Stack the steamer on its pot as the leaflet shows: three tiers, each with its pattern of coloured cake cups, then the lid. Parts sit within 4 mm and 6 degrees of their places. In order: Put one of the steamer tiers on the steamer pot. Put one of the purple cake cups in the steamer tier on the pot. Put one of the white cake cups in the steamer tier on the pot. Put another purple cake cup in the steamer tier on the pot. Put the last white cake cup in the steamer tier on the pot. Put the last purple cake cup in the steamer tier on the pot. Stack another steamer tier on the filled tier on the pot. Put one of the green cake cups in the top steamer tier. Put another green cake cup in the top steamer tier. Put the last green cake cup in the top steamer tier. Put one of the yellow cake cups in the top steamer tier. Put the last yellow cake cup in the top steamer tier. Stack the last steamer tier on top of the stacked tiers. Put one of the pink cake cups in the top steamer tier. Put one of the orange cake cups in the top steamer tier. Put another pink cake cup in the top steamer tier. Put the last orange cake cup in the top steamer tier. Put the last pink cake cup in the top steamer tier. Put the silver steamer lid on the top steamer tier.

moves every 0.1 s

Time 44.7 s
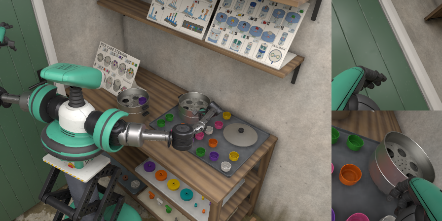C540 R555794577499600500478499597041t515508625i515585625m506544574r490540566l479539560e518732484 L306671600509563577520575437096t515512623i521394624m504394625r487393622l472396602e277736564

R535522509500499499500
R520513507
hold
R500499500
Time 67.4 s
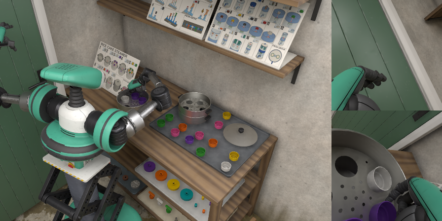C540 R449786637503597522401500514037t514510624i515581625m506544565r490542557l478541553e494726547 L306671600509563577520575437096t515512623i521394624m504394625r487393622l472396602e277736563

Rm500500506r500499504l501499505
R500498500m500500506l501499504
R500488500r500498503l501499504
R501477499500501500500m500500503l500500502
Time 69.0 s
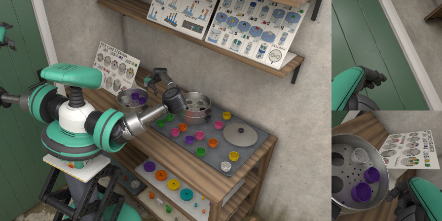C540 R479765619514598517432497573041t515508624i515585625m506544574r490540566l479539560e510706514 L306671600509563577520575437096t515512623i521394624m504394625r487393622l472396602e277736563

R530497482500520500500e507497472
R530498482500520499500e509506473
R530499481500520499500e510512473
R530501481500520500500e508511475
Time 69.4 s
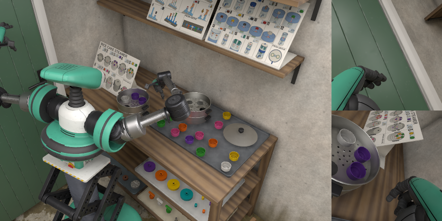C540 R491764611518597513456497590041t515508624i515585625m506544574r490540566l479539560e513708503 L306671600509563577520575437096t515512623i521394624m504394625r487393622l472396602e277736563

R530500482500519500500e506510477
R530502482500519500500e505511479
R530503481500520499500e504511480
R530504481501520499500e504514480
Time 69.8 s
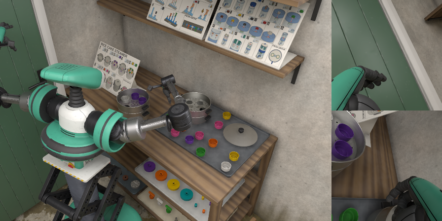C540 R504765603521598508482496598041t515508624i515585625m506544574r490540566l479539560e515712493 L306671600509563577520575437096t515512623i521394624m504394625r487393622l472396602e277736563

R529505481501520499500
R529506480500519500500
R529506481500519500500
R528508480500520499500
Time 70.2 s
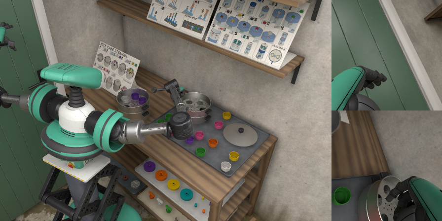C540 R517767595522598503511495599041t515508624i515585625m506544574r490540566l479539560e516718485 L306670600509563577520575437096t515512623i521394624m504394625r487393622l472396602e277736563

R527509480500520499500
R527510480500519499500
R527510479500519499500
R527511479500520499500
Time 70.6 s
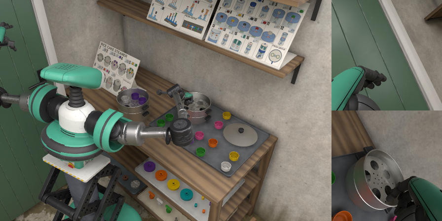C540 R528772586522597497538494592041t515508624i515585625m506544574r490540566l479539560e516722479 L306671600509563577520575437096t515512623i521394624m504394625r487393622l472396602e277736563

R526511479500520499500
R525512478500519499500
R524512478500519499500
R524513478500520499500
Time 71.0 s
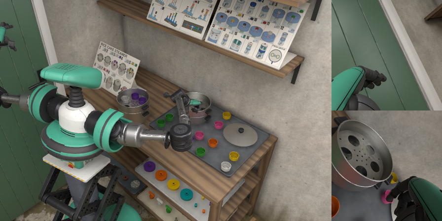C540 R538776578521597492560494580041t515508624i515585625m506544574r490540566l479539560e516725476 L306671600509563577520575437096t515512623i521394624m504394625r487393622l472396602e277736563

R523513477500520499500
R523513476500519499500
R523513476500519499500
R522513475500520499500
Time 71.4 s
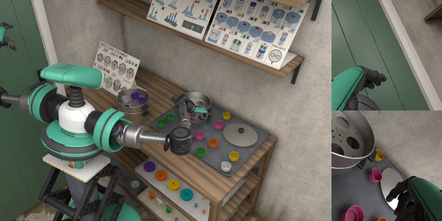C540 R549782566518597486582493557041t515508624i515585625m506544574r490540566l479539560e515728473 L306671600509563577520575437096t515512623i521394624m504394625r487393622l472396602e277736563

R521513475500520499500
R520513474500519499500
R520512473499519499500
R519512472499519499500
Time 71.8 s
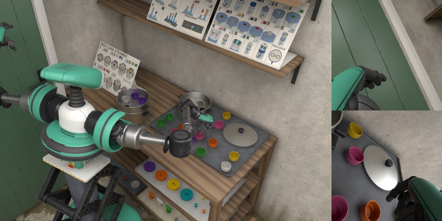C540 R557788555514597482595492531041t515508624i515585625m506544574r490540566l479539560e515730471 L306671600509563577520575437096t515512623i521394624m504394625r487393622l472396602e277736563

R518511473500519499500
R518511472500520499500
R518510471500520499500
R517509470499519499500
